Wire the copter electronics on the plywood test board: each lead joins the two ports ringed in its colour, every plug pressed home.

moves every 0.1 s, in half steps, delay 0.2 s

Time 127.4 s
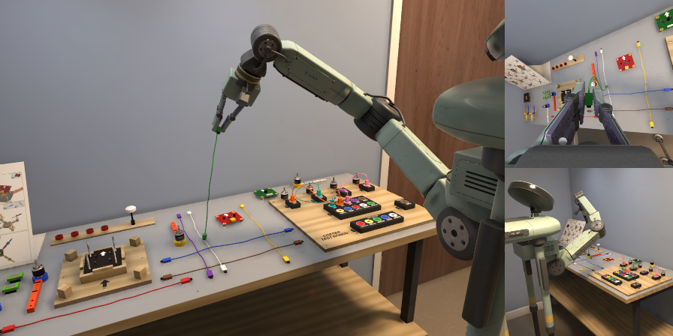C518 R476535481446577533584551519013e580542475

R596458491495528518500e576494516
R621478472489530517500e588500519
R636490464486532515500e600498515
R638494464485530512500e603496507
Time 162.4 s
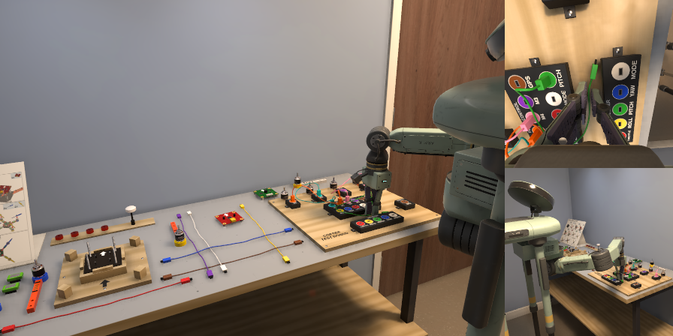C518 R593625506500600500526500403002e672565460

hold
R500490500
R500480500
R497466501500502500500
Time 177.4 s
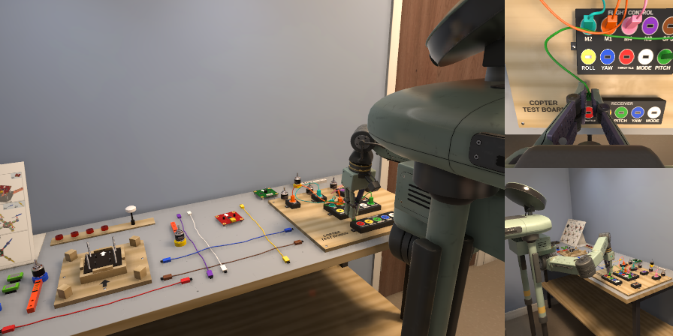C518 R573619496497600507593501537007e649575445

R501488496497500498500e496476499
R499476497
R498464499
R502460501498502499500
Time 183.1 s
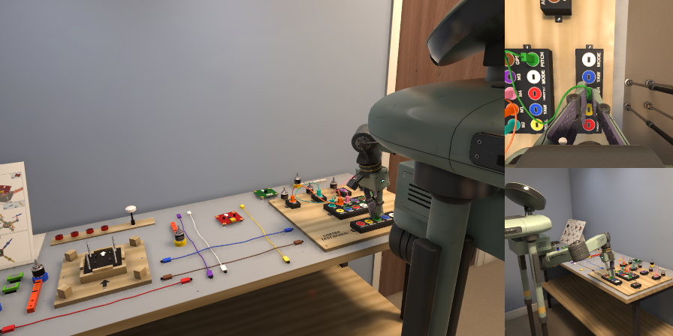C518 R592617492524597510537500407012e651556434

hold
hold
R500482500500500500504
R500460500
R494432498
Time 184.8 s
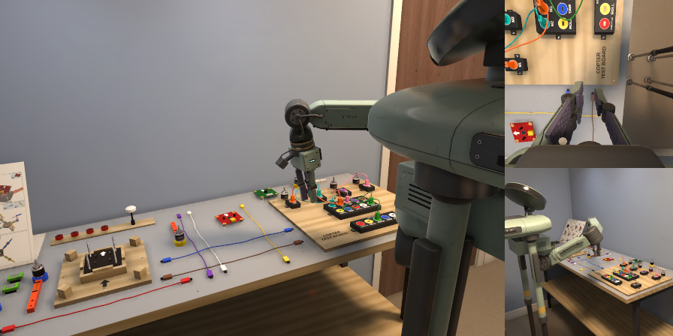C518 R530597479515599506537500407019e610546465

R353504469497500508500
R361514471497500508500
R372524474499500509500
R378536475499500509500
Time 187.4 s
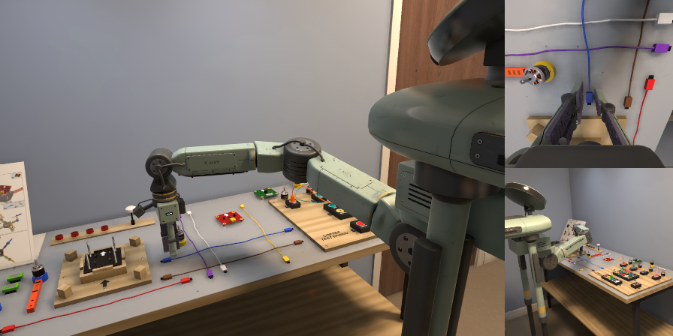C518 R437625459500600500537500407019e527565462

R498514499
R498508499
R500502500
hold
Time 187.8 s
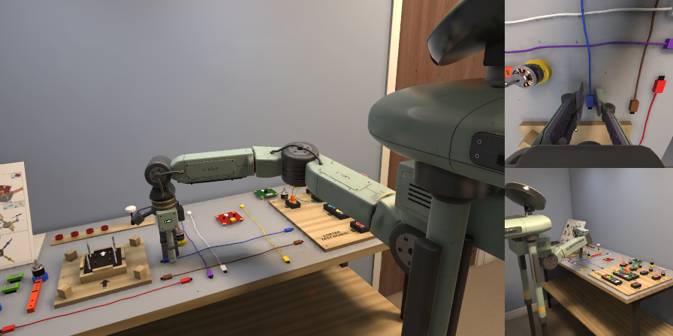C518 R436628459500600500537500407019e527567462

R500500500500500500491
hold
hold
hold
hold
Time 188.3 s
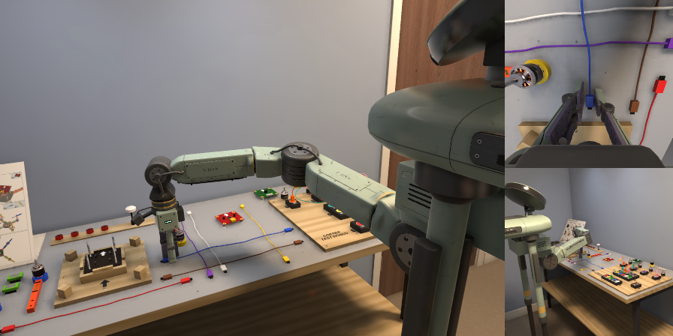C518 R436628459500600500537500407013e527567462

hold
R500484500
R502464501
R509434504502500504500
R521410509505500508500
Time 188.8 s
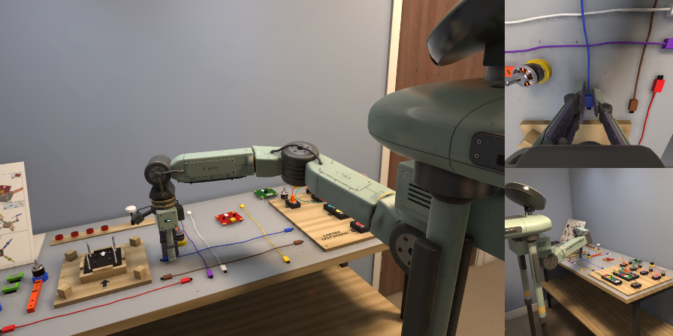C518 R436625459500600500537500407013e527565461

R538390518510500514500
R554384523512498518500
R569378530516498523500e602454533
R573380531516498523500e600486537
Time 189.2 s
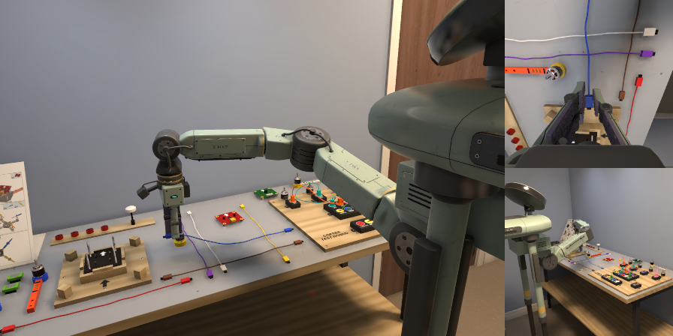C518 R444604462491599506537509408013e539553465

R577378536518498524500e603484529
R577380536519498522500e602474516
R584384536521500519500e592484512
R589390539522500514500e587486506
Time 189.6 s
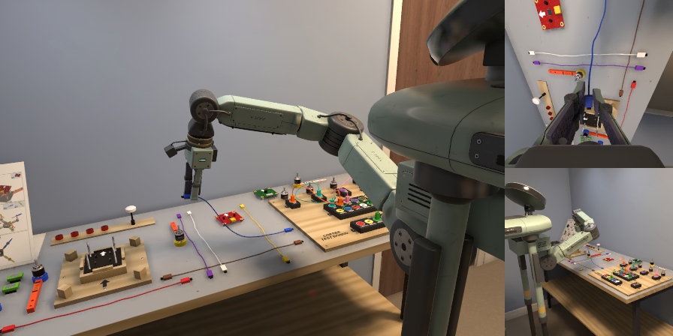C518 R459579469474595519535527411013e560549470

R594396542524500511500e590476497
R598398544525502509500e591466488
R600400544526502507500e590468482
R600400544526502505500e588474479
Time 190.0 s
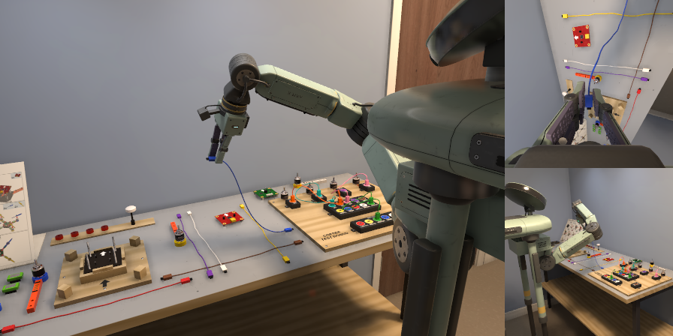C518 R478557477465587534532545417013e579544470

R600400544526502505500e580478476
R594402542524502506500
R562420529522498507500
R518446512513496506500
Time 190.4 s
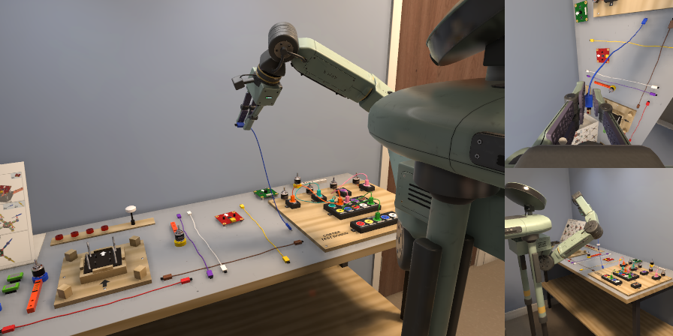C518 R499536485461578550528561426013e596540466

R454482487503492507500
R409512467496488507500
R407536463493488503500
R442548472493490500500e460516517
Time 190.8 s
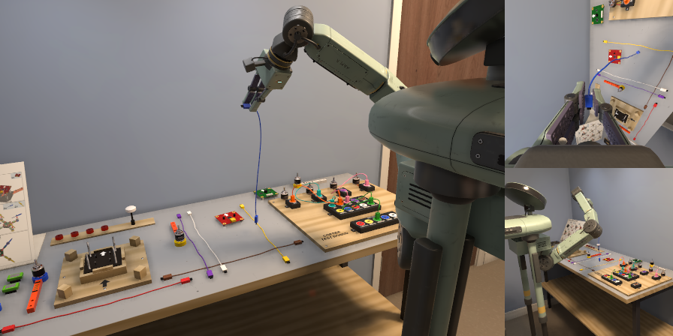C518 R493531483455574550529565430013e593538465

R505560492494494494500e508532517
R564570511497500486500e552540512
R605576523499504483500e582546506
R617580526501504479500e600540493
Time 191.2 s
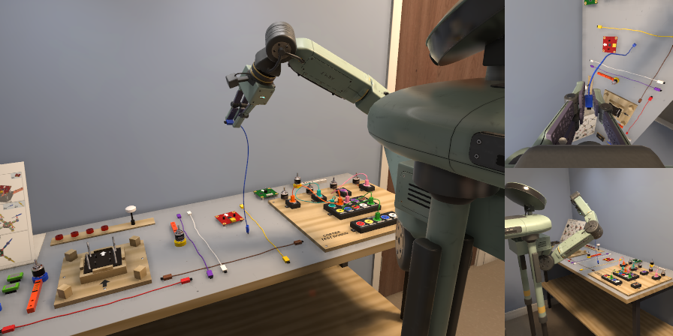C518 R491543481456577546535562429013e594543468

R620588528504498476500e605542485
R616590528507490471500
R614596527510480466500
R610598526512472463500e597548465
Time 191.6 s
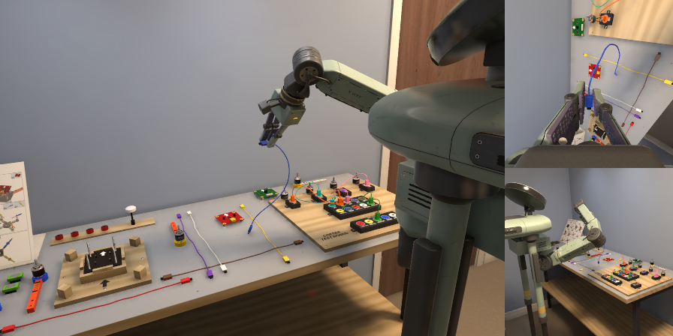C518 R515560487468582548545558432013e614552466

R606600524511468462500e597536451
R608602525512466460500e593544446
R602594523512462460500
R600590522515456459500
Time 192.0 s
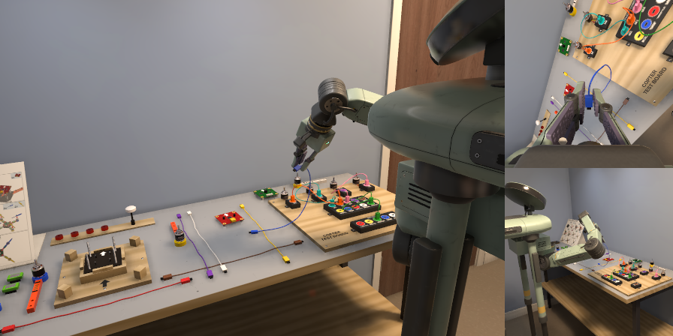C518 R538581492479584550572548450013e634563457

R594574516516444460500
R589560513519432460500
R585550512520426458500
R581550512523424458500
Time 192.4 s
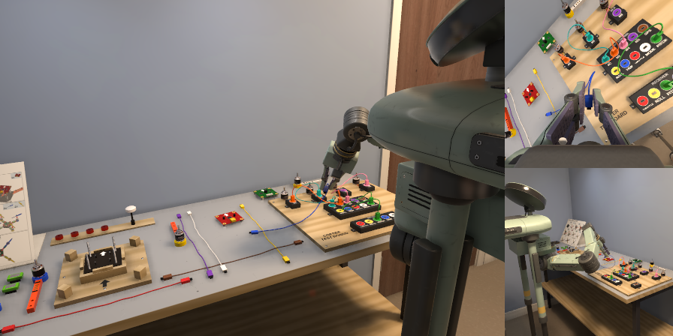C518 R557597496483583553595528488013e651577443

R562554507522438466500
R543556504517456478500
R522552503510476488500
R509538501
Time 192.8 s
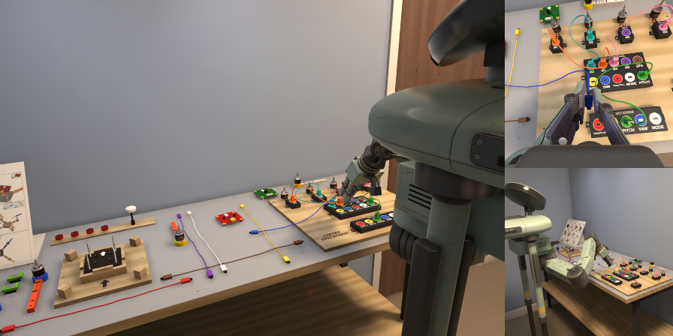C518 R571608497477579556594503534013e661592426

R501520498
R500506500
hold
hold
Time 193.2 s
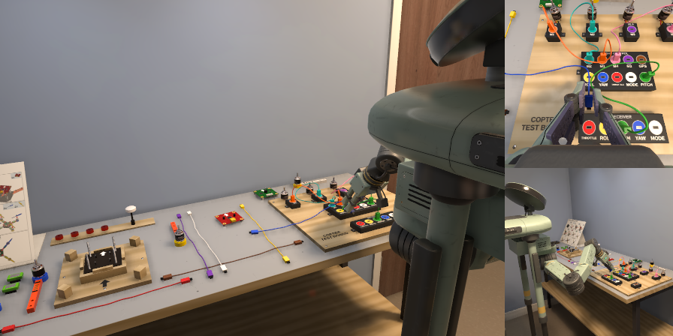C518 R572613498477579557593500537013e662596423

hold
hold
hold
hold
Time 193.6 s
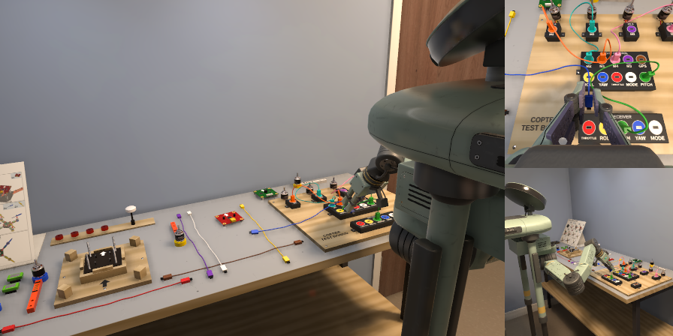C518 R572613498477579557593500537013e662596423

hold
hold
hold
hold
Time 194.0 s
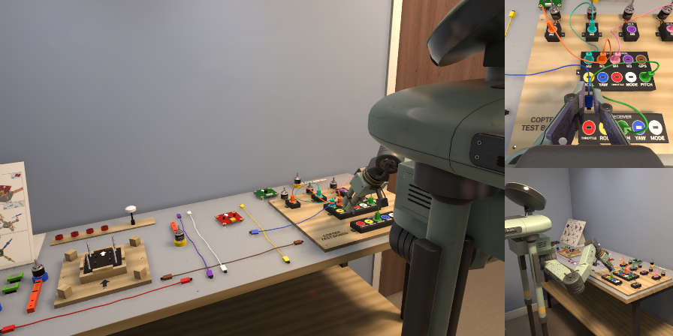C518 R572613498477579557593500537013e662596423

hold
hold
hold
hold
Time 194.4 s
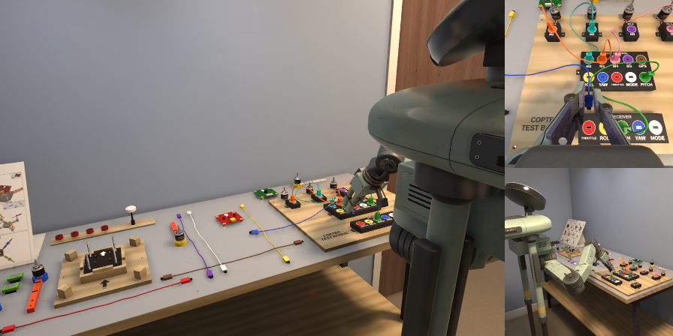C518 R572613498477579557593500537013e662596423

hold
R499524502
R499544502e498534492
R500546500
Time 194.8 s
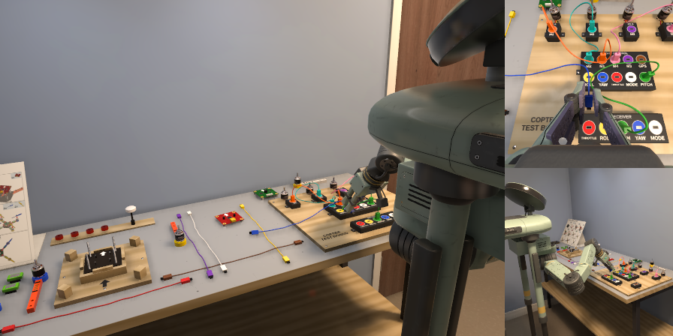C518 R572616498477579557593500537013e662596423

R502530497
R504508493
R504490491
R506482487497500498500
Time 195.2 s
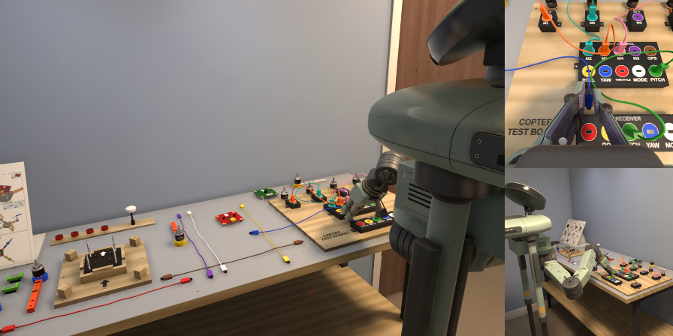C518 R572621497477579557593500537013e662601421

R506482487489500495500
R505490489470500488500
R504496491449500479500
R502502494434500473500
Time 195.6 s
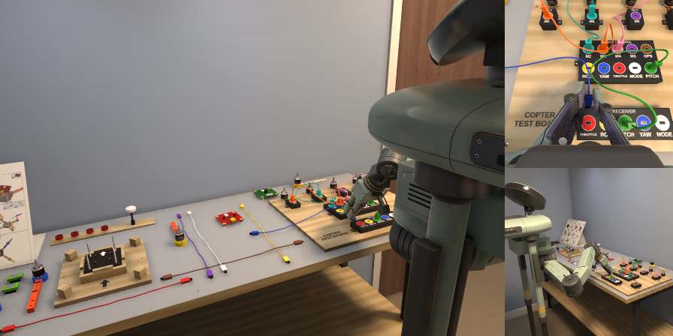C518 R573618495480585549593500537013e661595424

R499504497432500472500
R498504499445500478500e444436578
R498502499465500484500e462442544
R500500500483500494500
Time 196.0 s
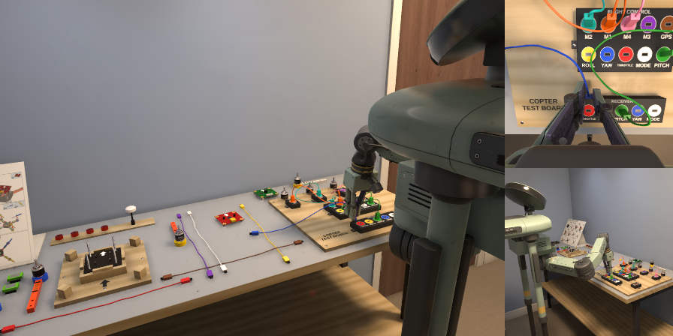C518 R573619494497600508593500537013e651578443

R500496500495500497493
R502488501500500500494
R501474503500500500494e497476498
R501454503e495442490
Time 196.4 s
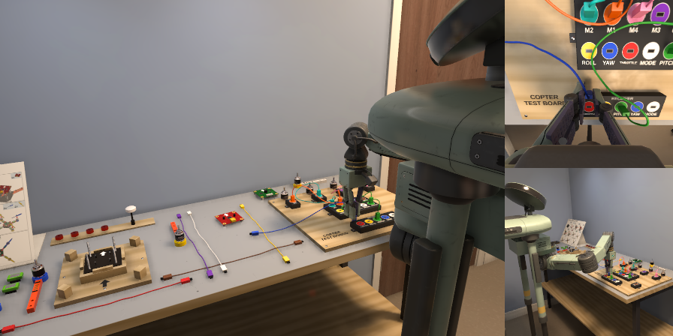C518 R573618494500600500593500537013e648573446

R498436503e490430489
R500418512
R499416531
R500442569
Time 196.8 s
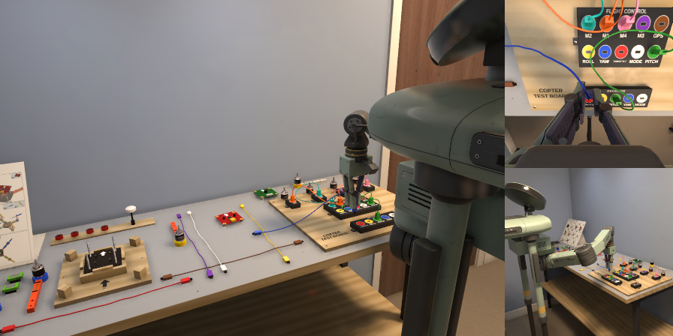C518 R573605495500600500593500537012e646561445

R502480599
R501522594
R501548565
R501554532
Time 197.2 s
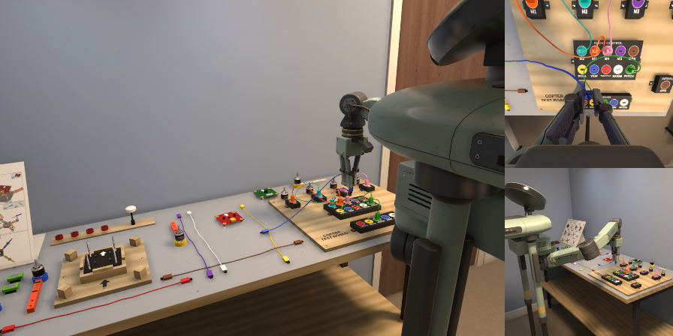C518 R573599511500600498593501537012e638559452

R502548511
R501532503
R500516500
hold
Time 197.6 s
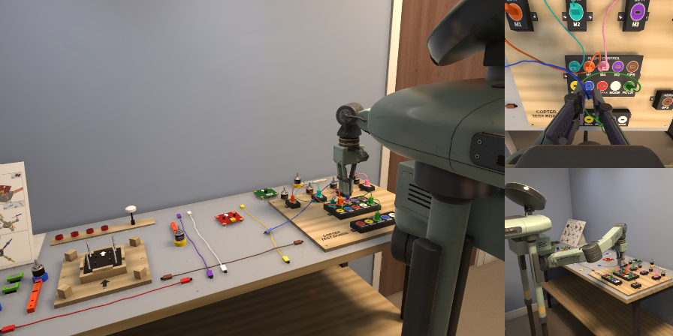C518 R574608516500600500593500537012e638564454

R500504500
hold
hold
hold
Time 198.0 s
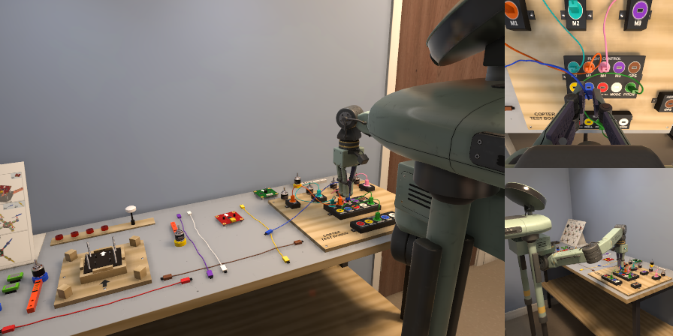C518 R574609516500600500593500537012e638564454

hold
hold
hold
hold
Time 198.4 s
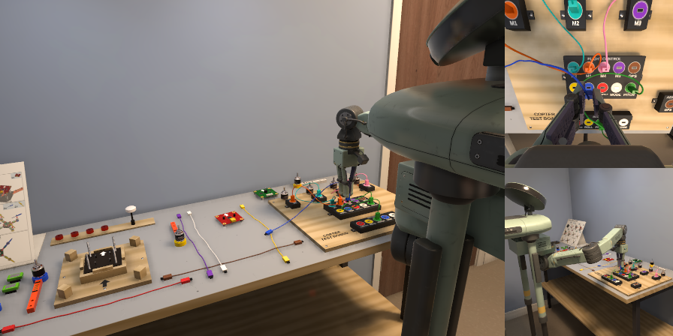C518 R574609516500600500593500537012e638564454

R502510494504500501500
R503522488508500503500
R505524489
R502520497
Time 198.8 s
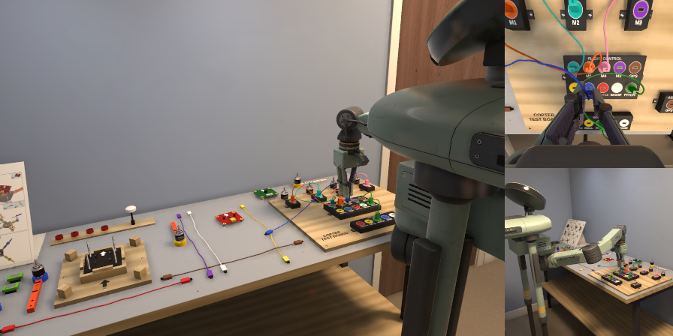C518 R574611514500600502593500537012e640566453

R501514503
R498510503
R498508503
R499508502
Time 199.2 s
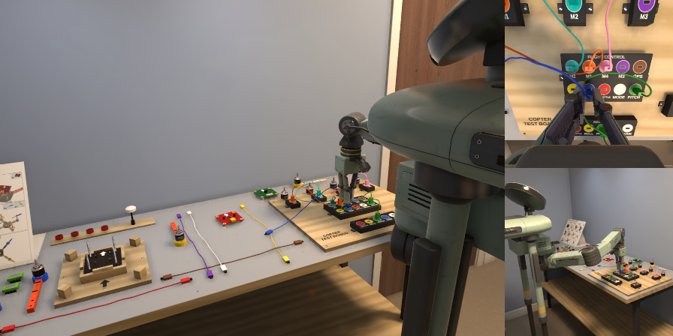C518 R574614514499600503593500537012e641567452

R501512503
R502518501
R502522501
R500526500
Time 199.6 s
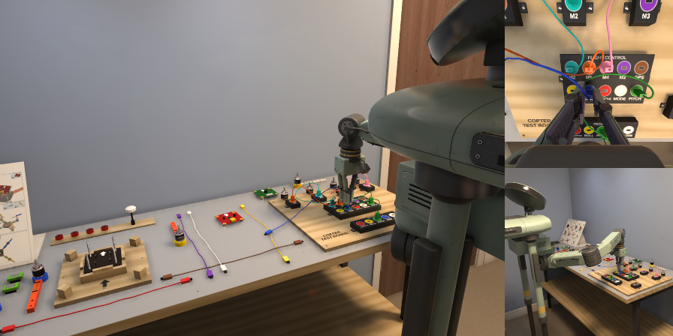C518 R574616514499600503593500537012e641568453

hold
R499520502
hold
hold
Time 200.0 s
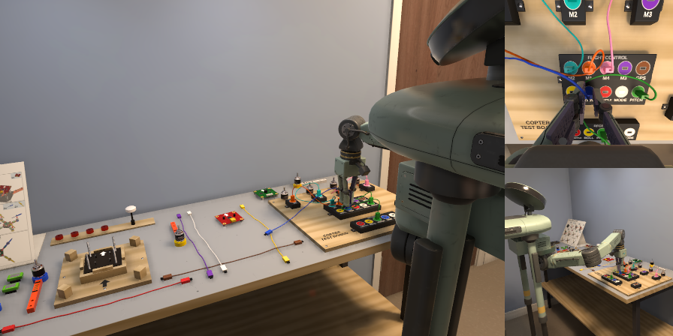C518 R574617514499600503593500537012e641569453

R500510500
R500502500
R500500500
R500498500
hold
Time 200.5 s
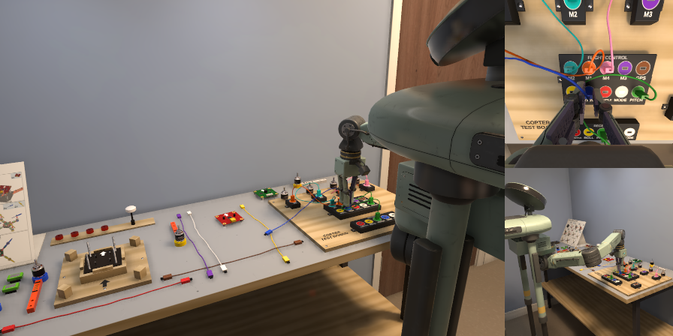C518 R574617514499600503593500537012e641569453

hold
hold
R500498500500500500510
R500498500500500500507
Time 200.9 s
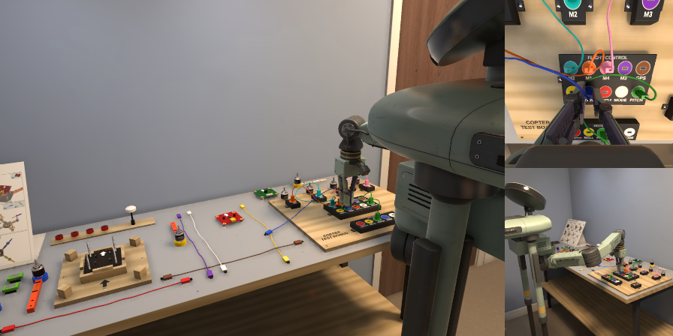C518 R574617514499600503593500537012e641568453

hold
hold
hold
hold
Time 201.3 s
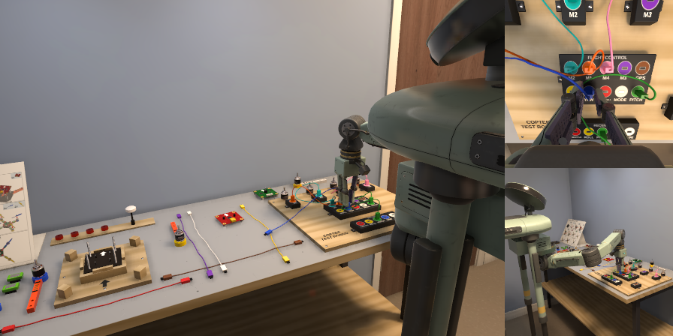C518 R574616514499600503593500537019e641568453

hold
R500482500
R498460499
R492430497500504500500
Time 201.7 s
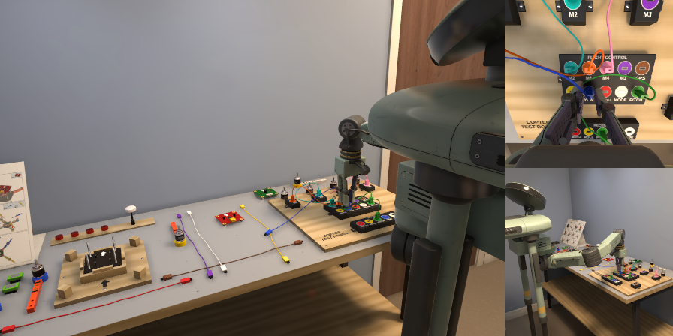C518 R574615514499600503593500537019e641568452

R480418494500512500500
R444426483500530500500
R410452470497550501500e449446524
R379478462497566501500
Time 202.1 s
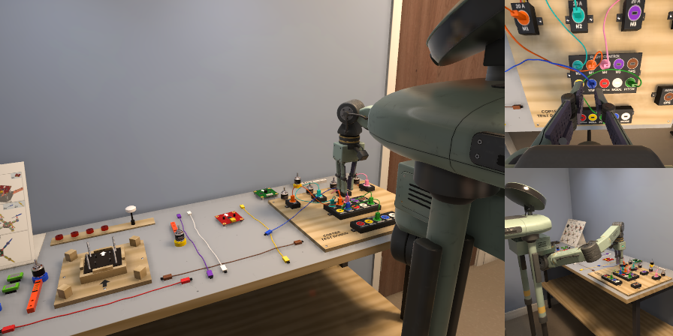C518 R569600513499600503596500527019e637559454

R364492456497574501500
R360508454497576501500
R373524457497574501500e417496546
R385548463499566502500e427518546
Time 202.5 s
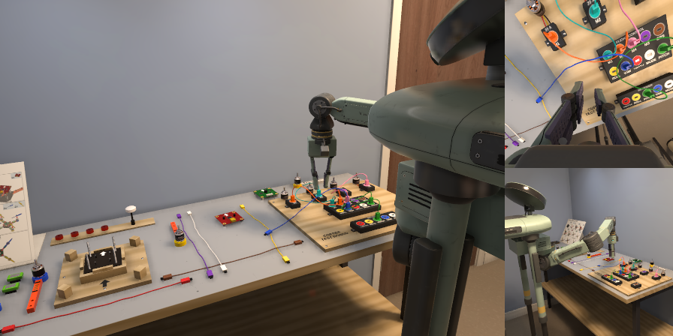C518 R543598504500600502598500479019e621550461

R396568466499558502500
R408574469499552502500
R418570473499548502500
R440554482499536502500
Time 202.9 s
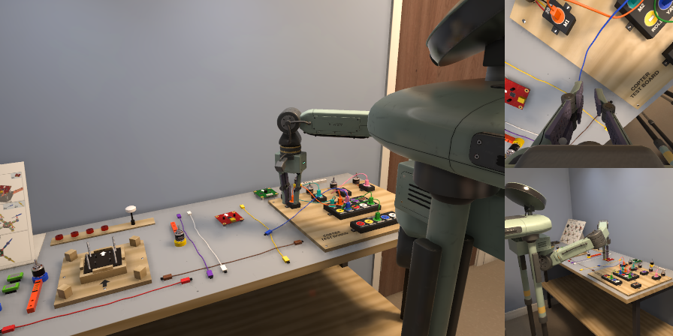C518 R521610497501600500580499440019e606553469

R463534490501522503500
R482516495501510503500
R491510496499506502500
R494506498
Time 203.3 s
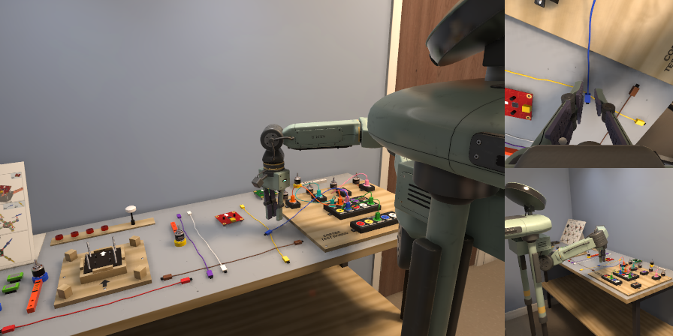C518 R511618494500600500568500426019e599554472

R498502499500502500500
hold
R500500500
hold
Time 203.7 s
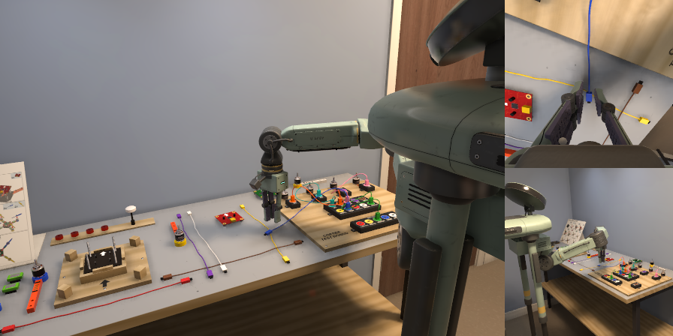C518 R511619494500600500566500425019e598555472

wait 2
R493516493
R486534488
R488540490500498500500
R493534496
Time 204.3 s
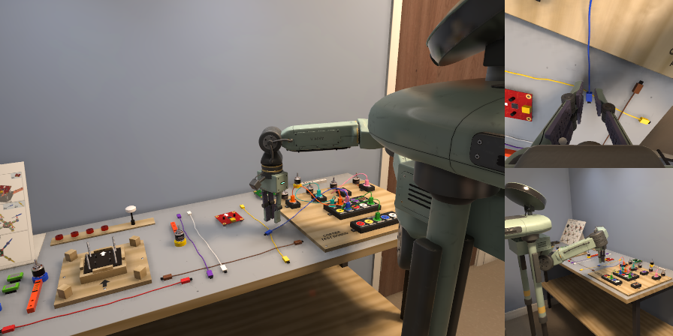C518 R509622492500600500566500425019e597556473

R497522498
R498514499
R500506500
hold
